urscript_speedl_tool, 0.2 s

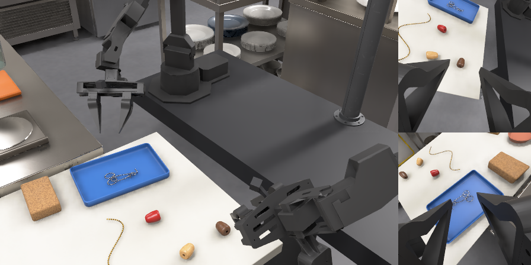R -202 535 742, 0 69 -72, -100 -3 -2, 40. L 80 535 493, -45 67 59, 78 -2 62, 48. Camera 644, 0 59 80, 100 0 0

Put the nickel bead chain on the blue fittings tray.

speedl(in_tool([0.016, -0.001, -0.068, -0.01, 0.04, 0.02]), a=5) # right
rq_move(100) # right
speedl(in_tool([0.000, 0.000, 0.000, 0.00, 0.00, 0.00]), a=5) # left
rq_move(72) # left
